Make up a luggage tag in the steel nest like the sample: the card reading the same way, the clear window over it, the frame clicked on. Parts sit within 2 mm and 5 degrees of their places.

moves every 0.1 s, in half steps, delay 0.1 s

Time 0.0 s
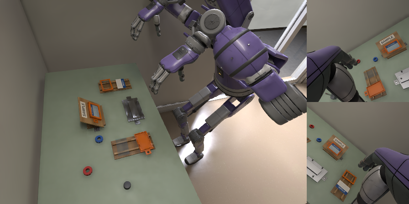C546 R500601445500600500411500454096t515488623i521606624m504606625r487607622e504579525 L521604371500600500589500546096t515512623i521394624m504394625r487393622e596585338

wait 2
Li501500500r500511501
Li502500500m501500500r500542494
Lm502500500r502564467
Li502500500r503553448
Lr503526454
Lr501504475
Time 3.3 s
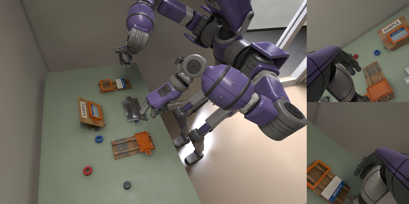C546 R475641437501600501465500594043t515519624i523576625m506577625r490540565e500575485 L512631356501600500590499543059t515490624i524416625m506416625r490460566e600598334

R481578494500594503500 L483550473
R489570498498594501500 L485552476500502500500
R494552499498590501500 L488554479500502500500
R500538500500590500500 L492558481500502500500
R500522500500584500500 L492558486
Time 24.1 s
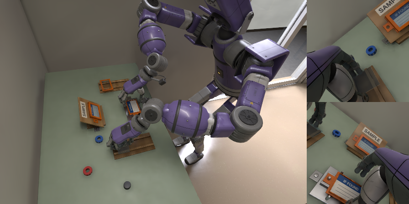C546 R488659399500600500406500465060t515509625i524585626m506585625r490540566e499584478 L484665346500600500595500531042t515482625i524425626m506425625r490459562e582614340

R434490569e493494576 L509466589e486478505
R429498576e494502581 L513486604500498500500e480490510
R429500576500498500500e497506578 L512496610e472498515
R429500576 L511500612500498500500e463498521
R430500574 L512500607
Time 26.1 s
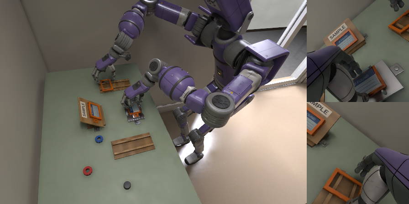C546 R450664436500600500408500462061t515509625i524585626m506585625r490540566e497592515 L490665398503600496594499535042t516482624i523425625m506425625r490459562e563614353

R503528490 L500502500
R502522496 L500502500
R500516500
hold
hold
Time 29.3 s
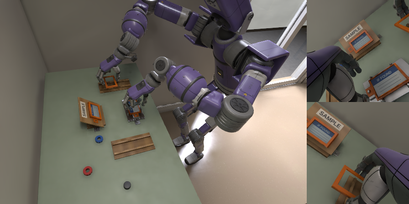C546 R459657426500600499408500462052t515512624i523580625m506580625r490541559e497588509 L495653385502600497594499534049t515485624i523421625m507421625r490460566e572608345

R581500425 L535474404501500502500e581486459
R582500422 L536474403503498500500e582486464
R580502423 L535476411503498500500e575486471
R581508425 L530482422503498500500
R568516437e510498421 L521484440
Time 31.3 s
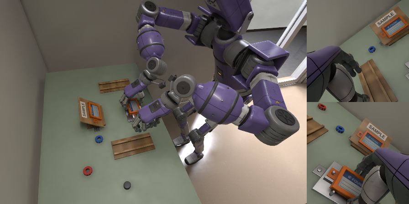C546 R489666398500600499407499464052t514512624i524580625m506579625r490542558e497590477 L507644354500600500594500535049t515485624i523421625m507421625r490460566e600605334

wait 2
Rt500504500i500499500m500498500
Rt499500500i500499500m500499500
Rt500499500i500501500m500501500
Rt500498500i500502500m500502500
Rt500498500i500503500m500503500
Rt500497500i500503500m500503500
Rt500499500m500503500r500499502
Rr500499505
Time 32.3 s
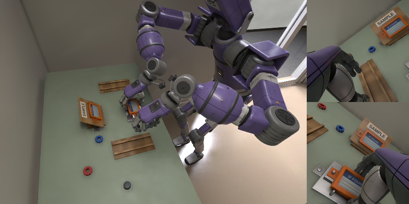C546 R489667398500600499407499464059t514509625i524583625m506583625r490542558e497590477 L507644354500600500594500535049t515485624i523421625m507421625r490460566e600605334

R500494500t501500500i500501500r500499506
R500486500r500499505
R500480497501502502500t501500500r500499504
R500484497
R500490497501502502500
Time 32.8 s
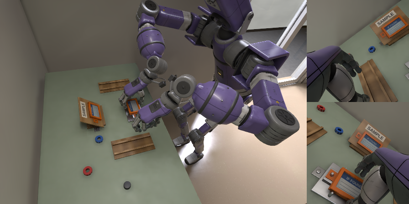C546 R489664398499600499407499464060t515509625i524584625m506584625r490540565e497589477 L507644354500600500594500535049t515485624i523421625m507421625r490460566e600605334

R500496500
hold
hold
Rt500505500i500494500m500494500
Rt500511500i500489500m500489500
Rt500511500i500489500m500489500
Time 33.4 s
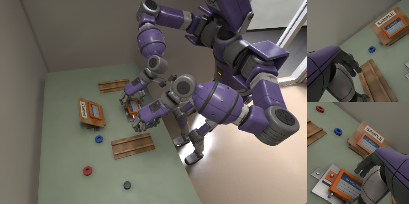C546 R489663398499600500406499465059t515509625i524583625m506583625r490540566e498588476 L507644354500600500594500535049t515485624i523421625m507421625r490460566e600605334

Rt500506499i500497500m500497499
Rt502525494i499488498m499488497r500501498
Rt500502500i500498500m500499500r500500501
Rt501512498i499492499m500492499r500500499
R500504500t499490503i500504501m500504502r500500501
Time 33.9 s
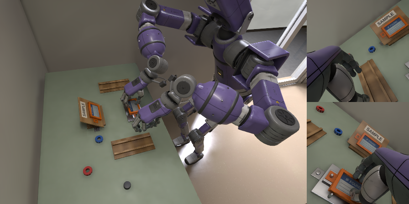C546 R489663398499600500406499465024t516529623i523569625m506569624r490540565e498588476 L507644354500600500594500535049t515485624i523421625m507421625r490460566e600605334

R500510500m500503501
R500514500r500500501
R501518502t499493501i501505501
R501524502t499492501m500503501
R501530502t499490501i501506501
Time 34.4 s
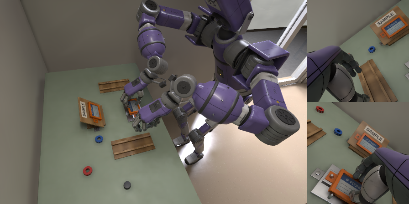C546 R489664398498600499406498465026t515528624i523568625m506570625r490540566e498589476 L507644354500600500594500535049t515485624i523421625m507421625r490460566e600605334

R501534502t499489501i501507501m501504501
R504534502t499488501i501508502
Rt500487501i502510502m501506502
Rt500486501i502511502m501507502
Rt500485501i502512502
Rt499484502i502513503m500508503
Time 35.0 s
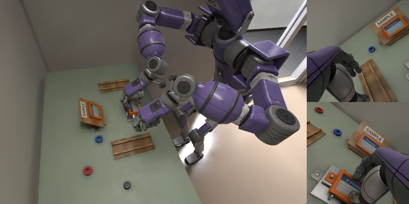C546 R489664398497600498406496465026t515527623i523567624m507570624r490540566e498589476 L507644354500600500594500535049t515485624i523421625m507421625r490460566e600605334

R504522502t500478501i502520502m500514503
R504502502t500469500i502528501m500521502
R503474505t500464499i501532499m500523501
R505436507502500496500t499464498i499507499m500506499
R500416520t499486498i499494500m500497499
R487418541502500499500t500510501i499489501
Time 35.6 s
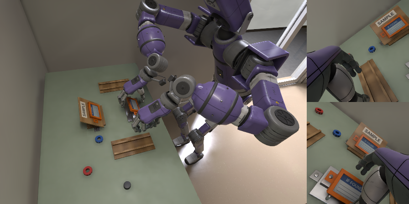C546 R489659398499600500406499465084t515495623i525597624m507591626r490540566e498586478 L507644353500600500594500535049t515485624i523421625m507421625r490460566e600605334

R476436566503500498500t500517502
R472458584502500496500t500514502i500497500
R472474589m500499500e503486596
R475484582500498497500
R479488567t500501500
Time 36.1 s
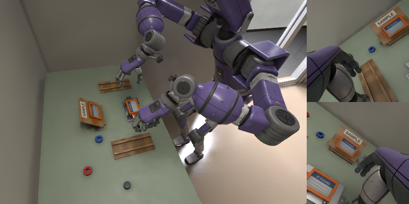C546 R484644415501600500406501465062t515508624i524585625m507586625r490540566e498579497 L507644354500600500594500535049t515485624i523421625m507421625r490460566e600605334

R484492550502500499500
R489496533
R495500513
R500500503502500499500
R500500500
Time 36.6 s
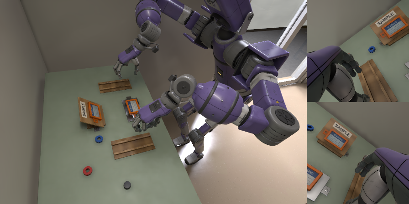C546 R480642427501600501406502465061t515509625i524585625m507585625r490540566e499579510 L507644354500600500594500535049t515485624i523421625m507421625r490460566e600605334

hold
hold
hold
hold
hold
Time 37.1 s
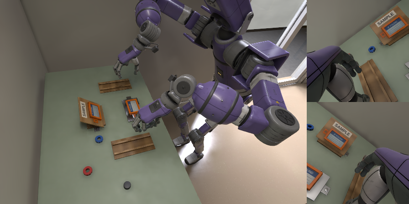C546 R480642427502600502407502465061t515509625i524585625m507585625r490540566e499579510 L507644354500600500594500535049t515485624i523421625m507421625r490460566e600605334

hold
hold
hold
hold
hold
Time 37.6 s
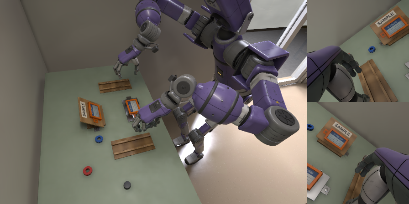C546 R480642427502600502407502465061t515509625i524585625m507585625r490540566e499579510 L507644354500600500594500535049t515485624i523421625m507421625r490460566e600605334

done
